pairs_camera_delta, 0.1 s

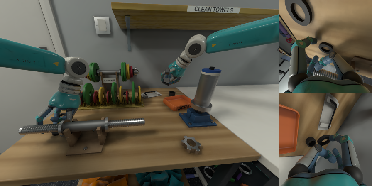R 156 -65 528, -29 54 79, 15 -79 59, 2, tips 0 23 85, 21 0 122, 0 38 123, -21 0 122. L -276 118 322, -28 96 3, 54 13 83, 2, tips 0 -23 85, 37 0 123, 0 -38 123, -36 0 123. Base. Head -14 24. Camera 253, 0 -91 -40

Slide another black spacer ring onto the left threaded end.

R: position x=-29 y=+15 z=-54 rotation rx=-6.1 ry=+1.1 rz=+8.7 grip=-1 index index_x=-12 index_y=+0 index_z=-5 middle middle_x=+0 middle_y=+0 middle_z=+0 ring ring_x=+11 ring_y=+0 ring_z=-5 | L: position x=+1 y=+1 z=+0 rotation rx=+0.0 ry=+0.1 rz=+0.1 thumb thumb_x=+0 thumb_y=+0 thumb_z=-1 index index_x=+1 index_y=+0 index_z=+1 middle middle_x=+0 middle_y=+0 middle_z=+0 ring ring_x=-5 ring_y=+0 ring_z=+0 | base forward=+0 left=+0 turn_left=+0.0
